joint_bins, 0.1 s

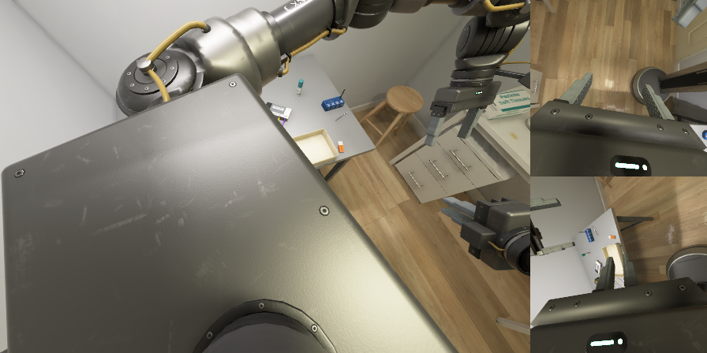R joints 85 36 -75 136 -73 -25 26, 473 -88 376, 42 50 -76, -23 -75 -62, 15. L joints 96 13 -95 59 -69 38 -143, 617 36 380, -18 -58 -80, -96 29 0, 88. Torso joints 891. Base. Head 59 68. Camera 78 49 762, 19 32 -93, 86 -51 0

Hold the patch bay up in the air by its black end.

129 127 128 128 127 129 129 35 128 130 129 130 128 127 129 204 128 123 128 140 128 128
